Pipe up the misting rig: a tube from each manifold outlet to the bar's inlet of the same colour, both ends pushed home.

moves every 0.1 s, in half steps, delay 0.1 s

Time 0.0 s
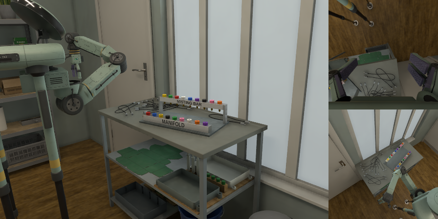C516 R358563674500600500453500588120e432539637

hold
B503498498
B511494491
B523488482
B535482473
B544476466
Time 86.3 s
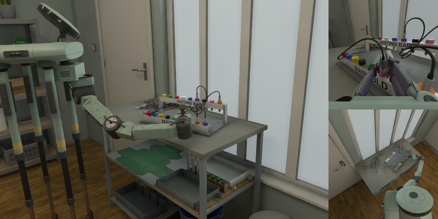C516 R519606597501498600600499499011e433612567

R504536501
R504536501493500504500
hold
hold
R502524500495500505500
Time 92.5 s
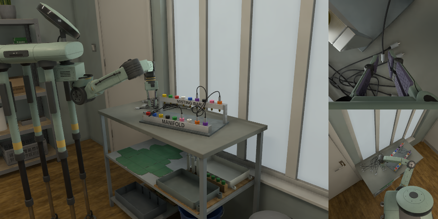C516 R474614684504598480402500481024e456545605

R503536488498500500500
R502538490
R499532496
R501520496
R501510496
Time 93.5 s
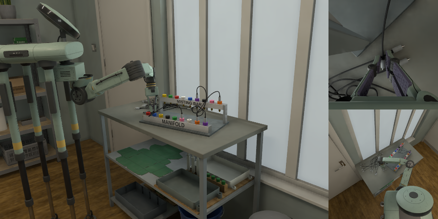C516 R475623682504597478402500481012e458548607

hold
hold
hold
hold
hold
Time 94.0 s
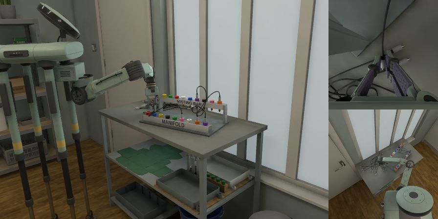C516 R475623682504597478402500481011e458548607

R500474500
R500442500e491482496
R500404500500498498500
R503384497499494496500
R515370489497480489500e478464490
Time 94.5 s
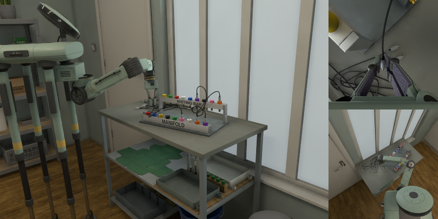C516 R475608682506598479402501480011e456544607

R528366480494468482500e480476481
R545368466494460476500e472470471
R557380454492456473500e462466460
R569392445491454471500
R579404439490452467500
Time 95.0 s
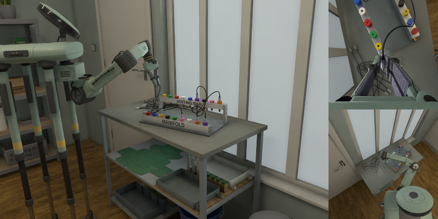C516 R485575674531593480416517449011e448534600

R587422431489450462500e469514426
R595442422485448459500e482550415
R601470418484448457500e479568408
R605488415484450455500
R605496415483452453500
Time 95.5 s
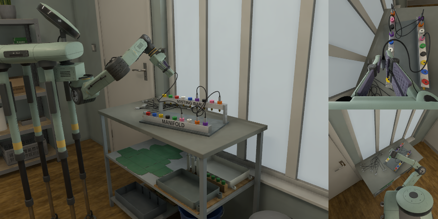C516 R509559654567574493456531416011e441541581

R606500413481454450500
R604502412482456448500
R599504415482460446500
R597520417483464442500
R594540418484466440500
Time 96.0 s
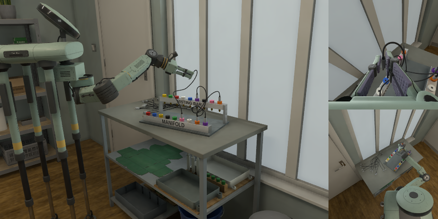C516 R536559632591538515506524403011e428564558

R579570429484472440500
R566594440486478441500
R546602470491484454500e484670525
R536594495493490469500e499650545
R533560508496496484500e515600547
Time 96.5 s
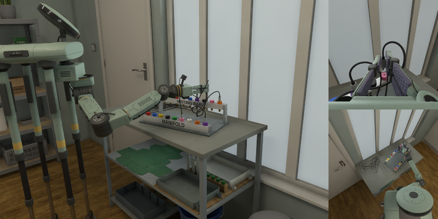C516 R554579617595497532532502405011e420604554

R531524510499500494500e522548536
R523506508e519518523
R513502505e511514515
Re506512510
hold
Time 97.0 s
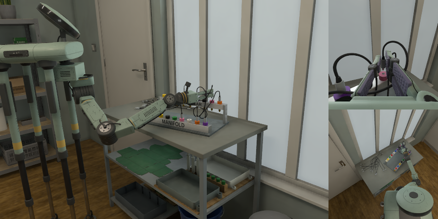C516 R560585619594493533533500406011e424618563

Re501506504
hold
hold
R502508500498500500500
R502514499496500499500
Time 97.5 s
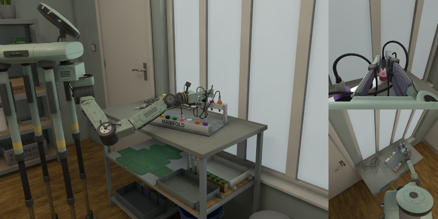C516 R560585619594493533533500406011e424619564

R500516498496500499500
R500516498
R500518500
R502522500500500502500
R504530501499500506500
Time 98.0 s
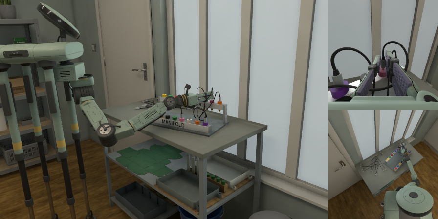C516 R560588619594492533533497406011e423621564

R508538500498500510500
R508546500499500514500
R510552500498502516500
R510554500
R510550500
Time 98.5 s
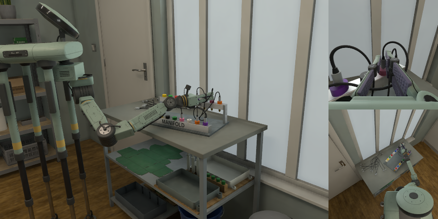C516 R560589619594493533533497406011e423621564

R508532500498500508500
R506518499499500506500
R502508500500500502500
R500498500500500500500
R500496500500500498500
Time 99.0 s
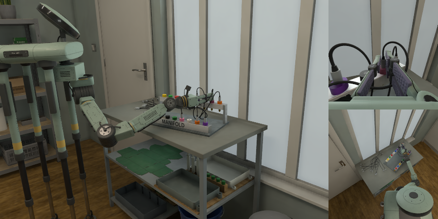C516 R560590619594493533533498406011e423622564

hold
hold
hold
R500496500500500500513
hold
hold
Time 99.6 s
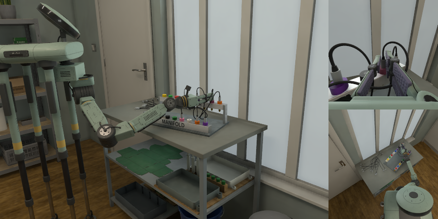C516 R560589619594493533533498406014e423622564

hold
hold
hold
hold
hold
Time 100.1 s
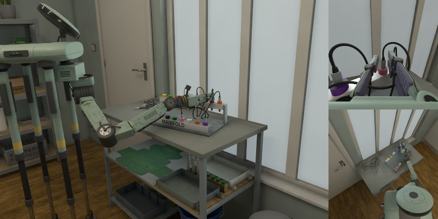C516 R560589619594493533533498406024e423622564

hold
R498498500
R483486494
R465468491497500503500e480472470
R455438506491500520500
R451414525487500538500
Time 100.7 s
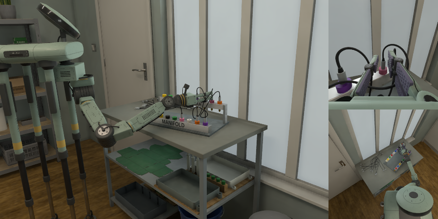C516 R555585618594496533533497406024e421615559

R440410551481500551500
R428426567480500557500e523304481
R416452582481500559500
R409478587485502560500
R404494590488504559500
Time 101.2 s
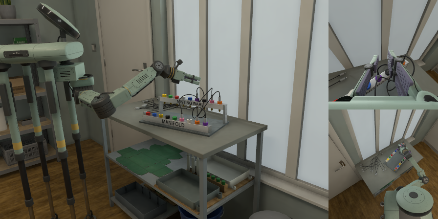C516 R536566634584545529533499406024e427570557

R404498590488506557500
R401500591489506555500
R399502593489506555500
R399504591487508552500e562452589
R397502594487510552500e565464596
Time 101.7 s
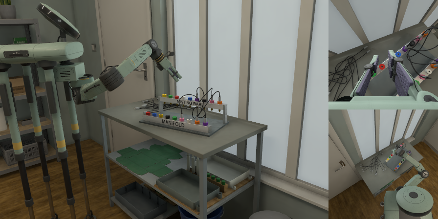C516 R510566658553583518527504404024e439547575

R399504593488510549500
R395506594489510547500
R393508591489512545500
R394514589490512541500
R397532586492512533500
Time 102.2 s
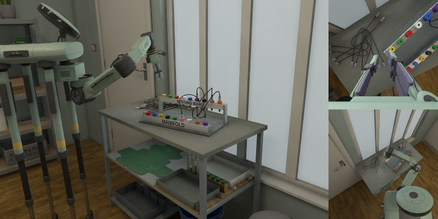C516 R484567679519598506517502401024e448538595

R400556578494512525500
R411580567496510516500e539538553
R422596559501510506500e543556543
R431612555501510502500e535550535
R442616543502510500500e524538529
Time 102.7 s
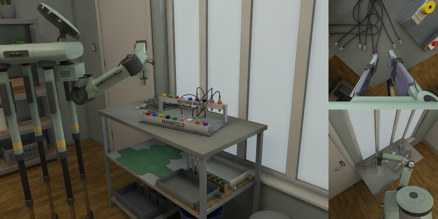C516 R459583699501600499507499400024e456542611

R460612529502508500500
R477600517502506500500
R492570506
R498544501
R502524500
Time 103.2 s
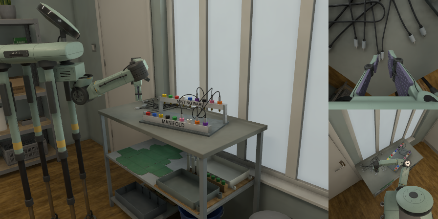C516 R450611706500600499500499400024e462551617

R502514500502500500500
hold
hold
hold
R523508497500510500500
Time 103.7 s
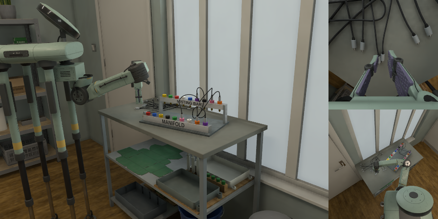C516 R450613706500600500500500400024e462552616

R545516494500518500500
R553520493500522500500
R549522493500522500500
R532532497
R510542500
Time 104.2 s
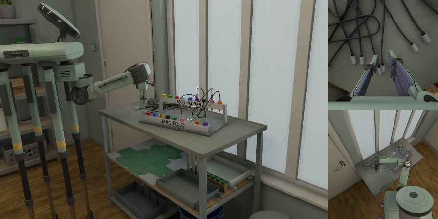C516 R460617705500600500485500401024e462554614

R500536500500500498500
R499524498
R499512489
R498504481
R498500473
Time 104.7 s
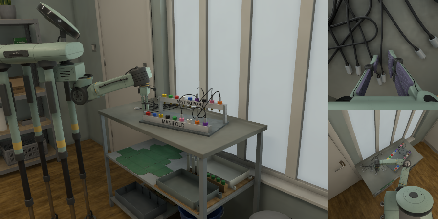C516 R461625704500600500484500401024e463557614

R498500473
R488500481500494500500
R479500485500488500500e498506485
R472500487500484500500e499510487
R474498487500484500500e499506489
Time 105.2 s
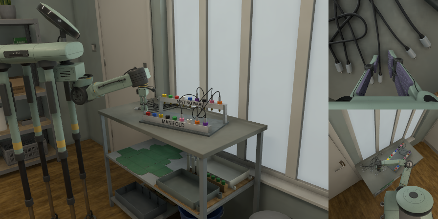C516 R459625698501600500488500401024e462557608

R484490498500490502500e499496498
R494476507500496502500
R496462509
R490456506
R480458507
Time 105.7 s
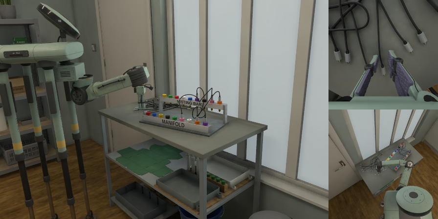C516 R455620698500600500496500400024e461555607

R473468510
R478480507
R487490503
hold
R498498501
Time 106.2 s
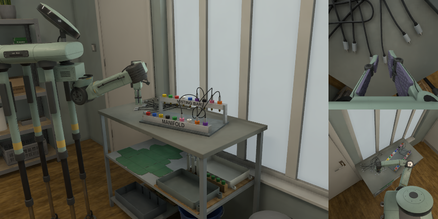C516 R450613699500600500496500400024e460551609

hold
hold
hold
R491512496500482500500
R481522493500466500500
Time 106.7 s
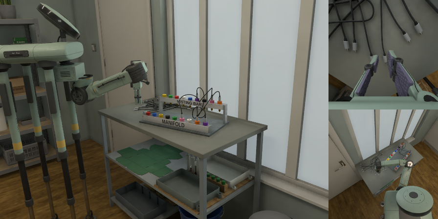C516 R449612699500600500497500400024e460551610

R485528494500474500500
R494532499
R500536500
R500538500
R500532500
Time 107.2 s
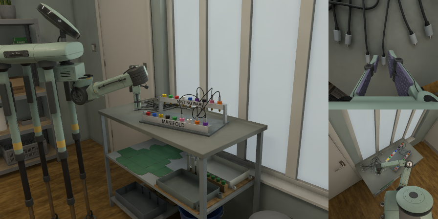C516 R447621699500600500512500401024e461555609

R500522500
R500512500
R500504500500500498476
hold
R500502500500500500500
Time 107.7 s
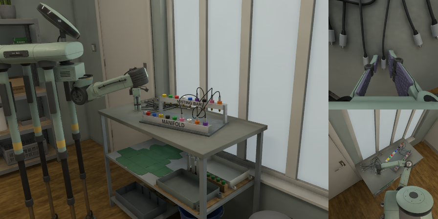C516 R447625698501600500512500401023e462557610

hold
hold
hold
hold
hold
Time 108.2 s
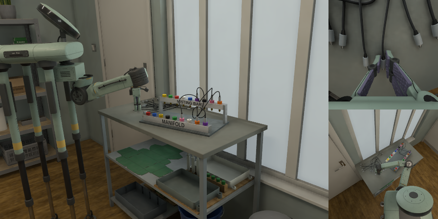C516 R447625699500600500512500401011e462557610

hold
hold
R502476500e499496498
R502444500e494482499
R507412504e490466500
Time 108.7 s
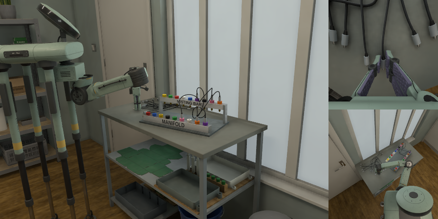C516 R447619699500600500512500401011e461555609

R512388509500498498500
R518374513505488487500
R521368515511476474500
R520370517513466464500e489472503
R520368519512462458500e494484507
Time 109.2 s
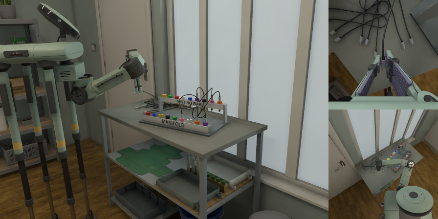C516 R451587702516598508527504404011e457543609

R520372519511462453500e487472503
R518372519510460449500
R517374516508460444500
R517376514503460439500
R514376512499462436500
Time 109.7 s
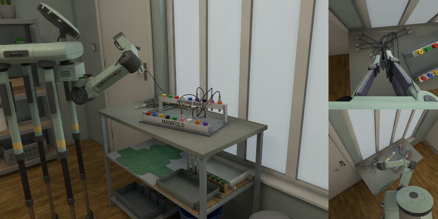C516 R456557706549584525556492418011e453536609

R510376509497464435500e478474488
R504376499496468433500e495494497
R500380490493474435500e494496490
R498378483490478434500e479484476
R497372479488482431500e469480466
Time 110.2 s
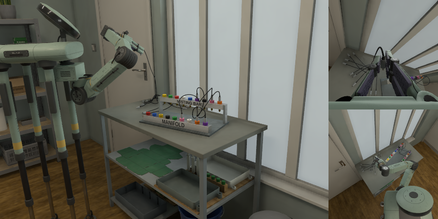C516 R457524706578547541562452437011e448530606

R496372476489486436500e478488472
R497370477488490439500e495500488
R499380477492494451500e496498493
R500404482494498466500e490492491
R501428486497500481500e499494506
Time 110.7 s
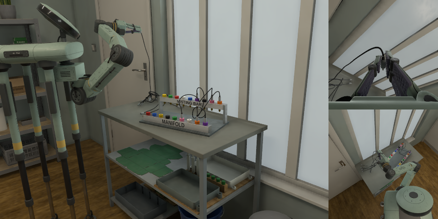C516 R456492700588508546534421450011e443527601

R502454492e513504522
R502476499500500498500e514506520
R502490499
R498494500
hold
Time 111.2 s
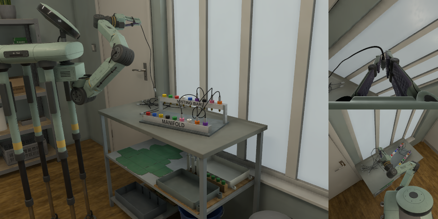C516 R457482698589504546529418451011e444527604

hold
hold
hold
hold
hold
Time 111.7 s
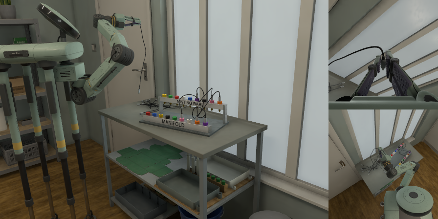C516 R456482698589504546529418451011e444526604

hold
hold
hold
hold
hold
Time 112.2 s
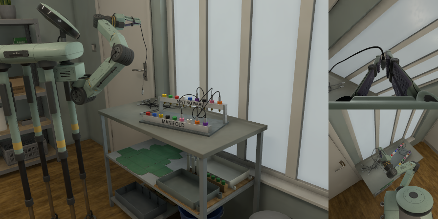C516 R457482698589504546529418451011e444526604

hold
hold
hold
hold
hold
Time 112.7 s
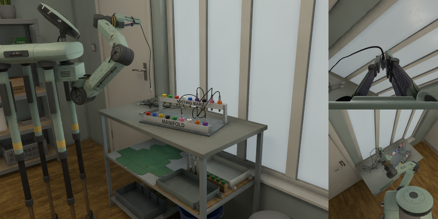C516 R457482698589504546529418451011e444526604

hold
hold
hold
hold
hold
